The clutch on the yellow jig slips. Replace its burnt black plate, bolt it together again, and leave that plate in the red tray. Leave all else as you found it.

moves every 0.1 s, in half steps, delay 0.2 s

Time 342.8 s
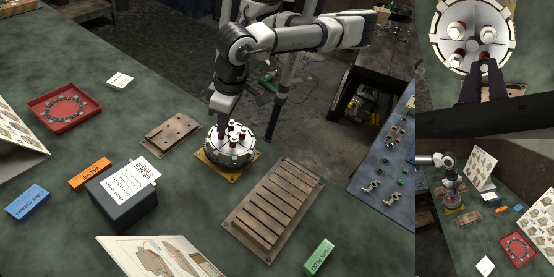C547 R518626372500600500460500408011e597575414

R500500500500620500500
R500500500500622500500
R500500500500622500500
R500500500500622500500e500500500
R500500500500622500500
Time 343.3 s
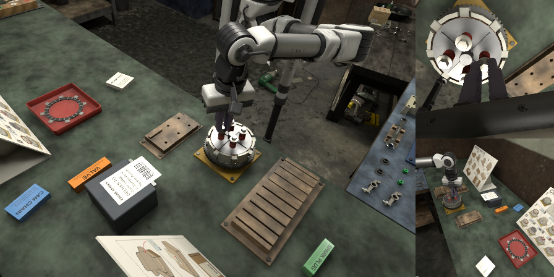C547 R518626372500600500402500481011e597583411

R500500500500622500500e501494502
R500500500500622500500e500498500
R500500500500620500500
R500500500500620500500e500500500
R500500500500622500500e501498502
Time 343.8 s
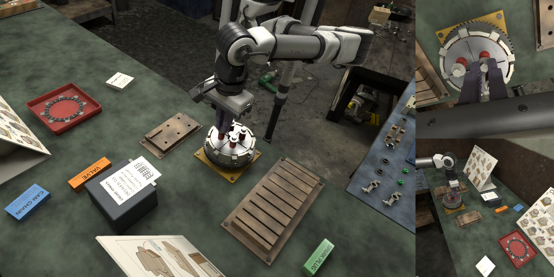C547 R518626372501600500438500579011e597584411

R500500500500622500500e500500500
R500500500500622500500e501496502
R500500500500622500500
R500500500500622500500e499506498
R500500500500622500500e498496501
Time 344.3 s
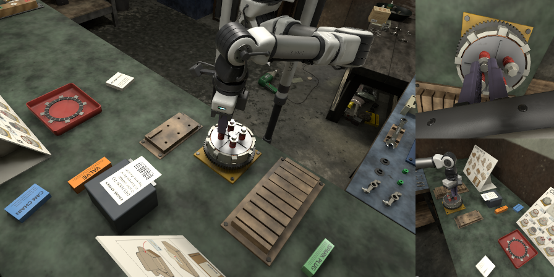C547 R518626372501600500540500592011e597584410

R500500500500622500500
R500500500500622500500e501494502
R500500500500622500500e498494501
R500500500500620500500
R500500500500620500500
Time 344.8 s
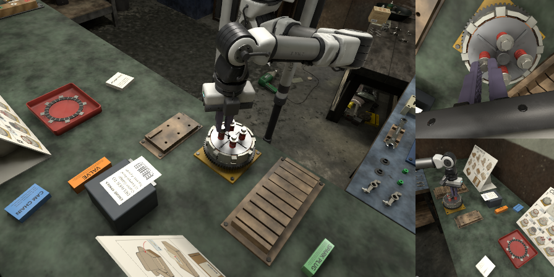C547 R518626372500600500600500507011e597585410

R500500500500614500510
R500500500500576500500
R500500500500534500500
hold
hold
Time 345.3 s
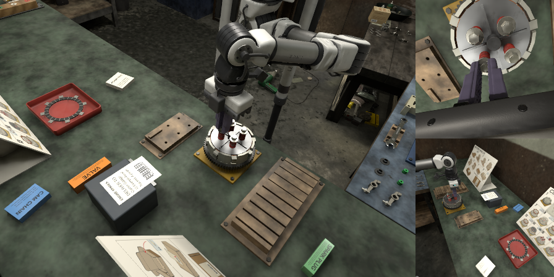C547 R518626372500600500563500422012e597590409

hold
hold
R500500500500452500500
R500500500500404500500
R501500502500380500500
R501500502500378500500
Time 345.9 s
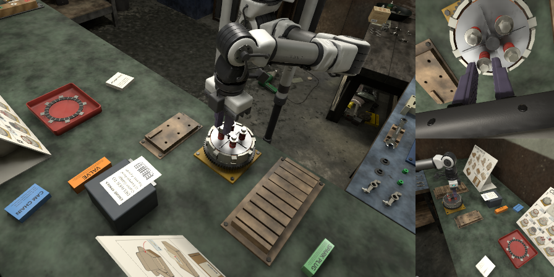C547 R518626372500600500569500427021e597589409

R500500500500378500500e499458513
R500498500500378500500
R500498500500378500500
R500500500500378500500
R499500498501378502500e498482507
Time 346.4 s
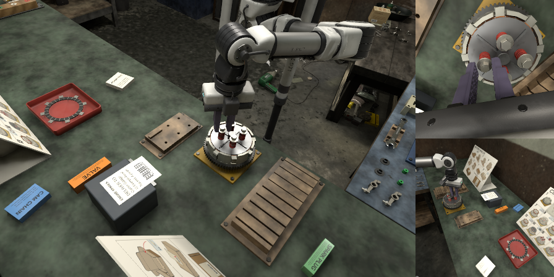C547 R518626372500600500596500526021e597580412

R500500500501378502500e501496502
R500500500500378500500e502504499
R500500500500380500500e499504498
R500500500500380500500e499494503
R500500500500378500500e500500500
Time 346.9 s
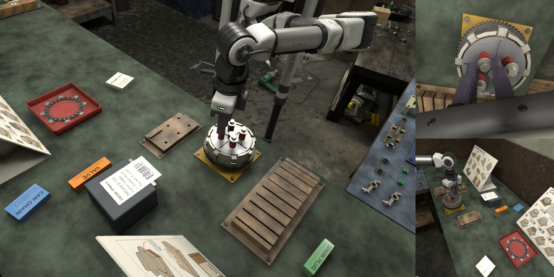C547 R518626372500600500521500598021e597576414

R500500500500378500500
R500500500500378500500e501506497
R500500500500378500500e500500500
R500502500500378500500e501506497
R500500500500378500500e500500500
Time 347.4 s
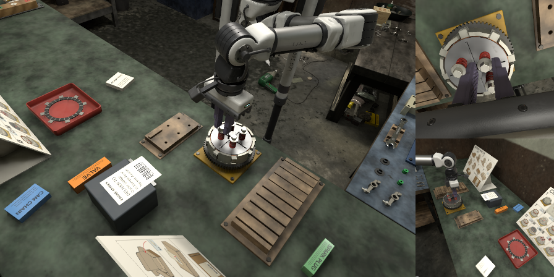C547 R518626372501600500424500564021e597575414

R500500500500378500500e501506497
R500500500500378500500e500500500
R500500500500380500500e499494503
R500500500500380500500e500500500
R500500500500386500479
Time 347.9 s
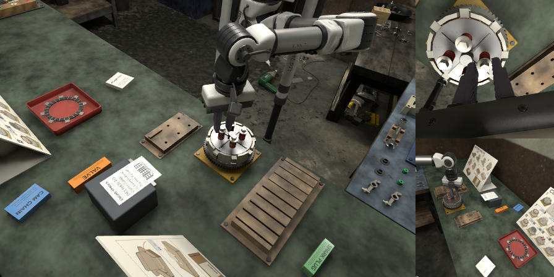C547 R518626372500600500408500462021e597576414

R500500500500424500500
R501498502500466500500e499494503
R500500500
hold
hold
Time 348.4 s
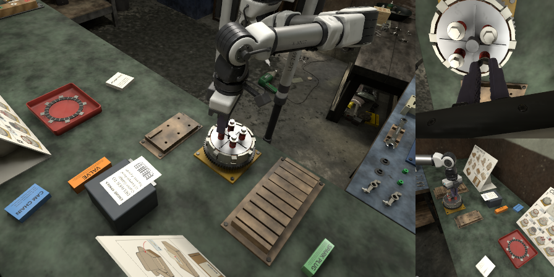C547 R518626372500600500460500408012e597574415

hold
hold
R500500500500548500500
R500500500500598500500
R500500500500620500500
R500500500500620500500
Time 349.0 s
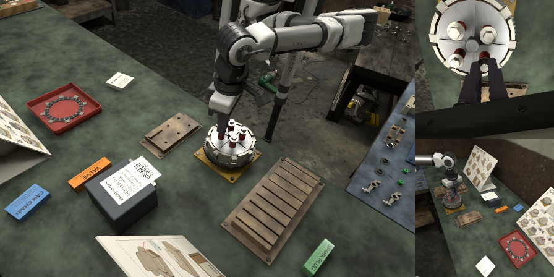C547 R518626372500600500451500413011e597575414

R500500500500622500500
R502500499500622500500
R500500500500622500500e500514496
R500500500500622500500e502506499
R500500500500622500500
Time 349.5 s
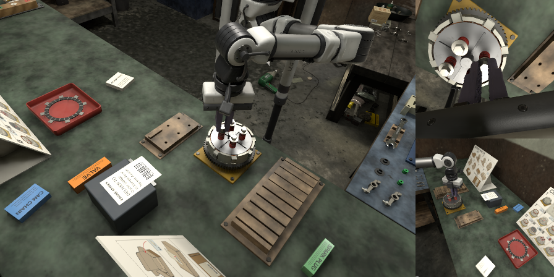C547 R518626372500600501400500503011e597584411

R500500500500622500500e501496502
R500500500500622500500
R500500500500622500500e500500500
R500500500500622500500e501494502
R500500500500622500500
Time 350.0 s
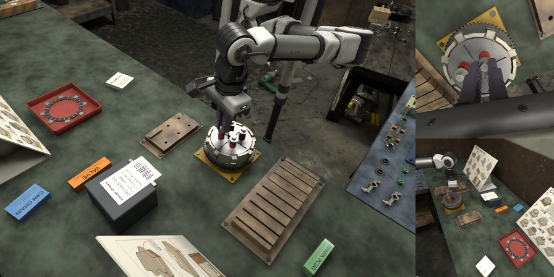C547 R518626372501600500456500590011e597585410

R500500500500622500500e501496502
R500500500502622499500e498496501
R500500500500620500500
R500500500500622500500e500500500
R500500500500622500500e498494501
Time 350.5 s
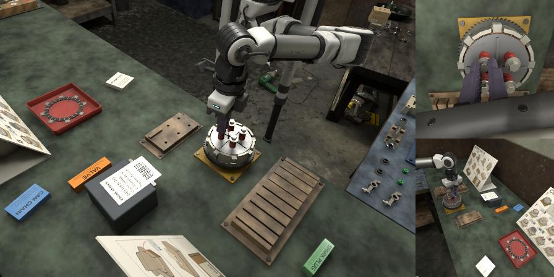C547 R518626372500600500559500580011e597584411

R500500500500622500500e500500500
R500500500500622500500e501496502
R500500500500622500500
R500500500500622500500
R500500500500614500510
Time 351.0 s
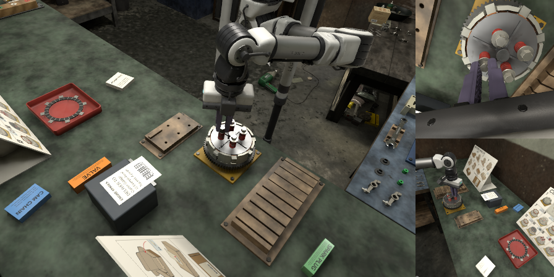C547 R518626372500600500599500485011e597584411

R500500500500574500500
R500500500500532500500
hold
hold
hold
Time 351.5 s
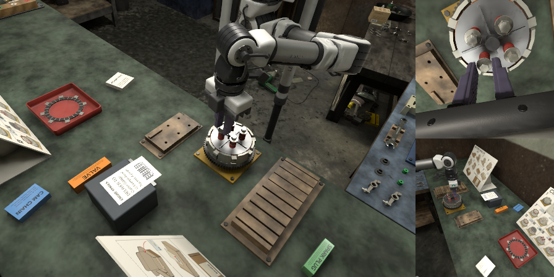C547 R518626372500600501560500420021e597589409

hold
R500500500500452500500
R500500500499404498500e502468510
R501500502499380498500
R500500500500378500500
R500500500501378502500
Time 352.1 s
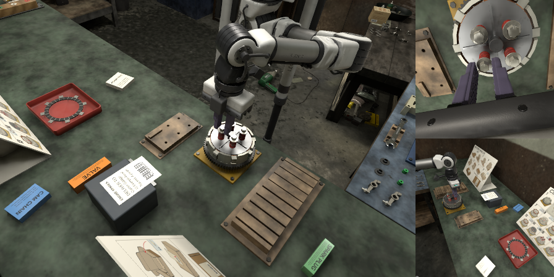C547 R518627372500600500582500443021e597586410

R502500499500378500500
R500500500500380500500
R500500500500380500500
R500500500500378500500e500486506
R500498500500378500500e500490504
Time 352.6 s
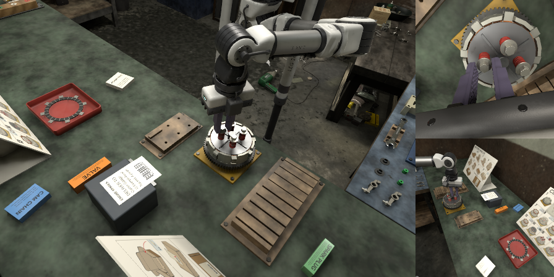C547 R518627372501600500589499546021e597578413

R498500501500378500500e501508497
R500500500500378500500
R500500500500378500500e501506497
R500498500500378500500e503500501
R500502500500380500500e502502499
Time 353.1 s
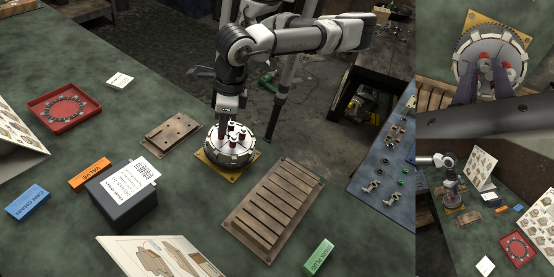C547 R518627372501600501500499600021e597575414

R500500500500380500500e500500500
R500500500500378500500e501494504
R500500500500378500500e500502500
R500500500499378498500e500500500
R500500500500378500500e501508497
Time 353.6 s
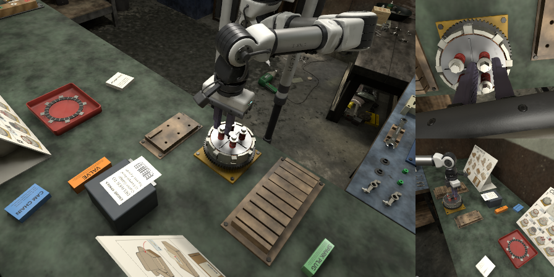C547 R518627372500600501412500547021e597575414

R500500500500378500500e499494503
R500500500500378500500e502504499
R500498500499378498500e500498500
R500500500500386500479e501496502
R500500500500426500500
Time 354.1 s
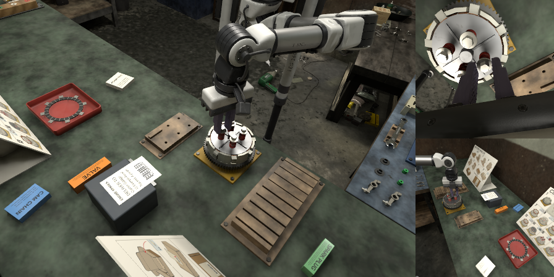C547 R518626372500600500418500443021e597575414

R500500500500468500500
hold
hold
R500500500500500500500
hold
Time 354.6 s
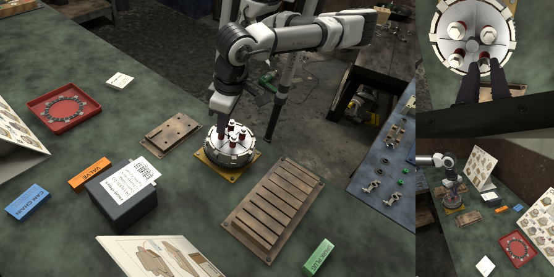C547 R518626372500600500460500408012e597574414

hold
hold
R500502500500548500500e503524490
R500502500500596500500
R500502500500620500500
R500502500500622500500
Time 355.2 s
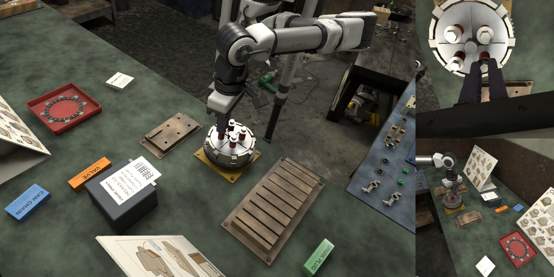C547 R518626372500600500442500419011e597576414

R500502500500622500500
R500502500500622500500
R500502500500622500500e501510497
R500502500500622500500
R500502500500622500500e501498502
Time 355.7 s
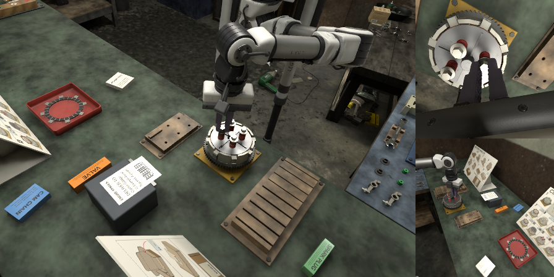C547 R518626372500600500401500514011e597585410

R500502500500622500500e501492504
R500502500500622500500
R500502500500622500500e499502498
R500502500500622500500e500498500
R500502500500620500500
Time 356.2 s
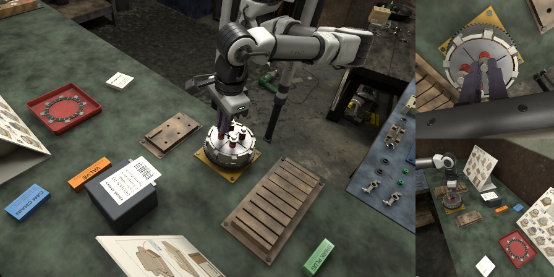C547 R518626372500600500467500594011e597585410

R500502500500620500500e501496502
R500502500500622500500
R500502500500622500500e499506498
R500502500500622500500e498496501
R500502500500622500500
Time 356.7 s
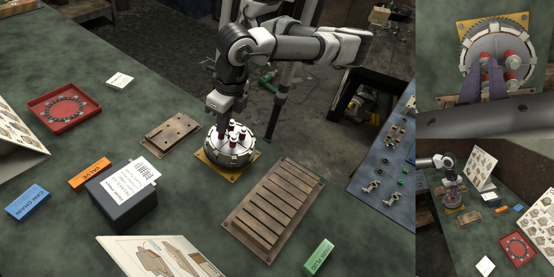C547 R518626372500600500568500574011e597585410

R500502500500622500500e501496502
R500502500500622500500e499490503
R500502500500622500500
R500502500500622500500
R502502499500614500510
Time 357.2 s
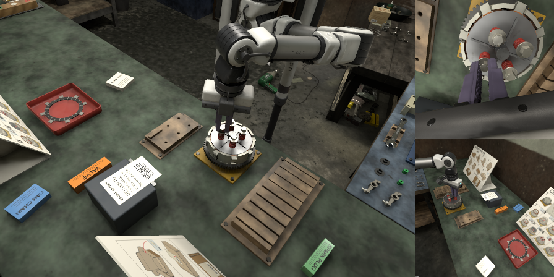C547 R518627372500600501597500474011e597584411

R502502499500574500500
R500502500500532500500
hold
hold
R500498500
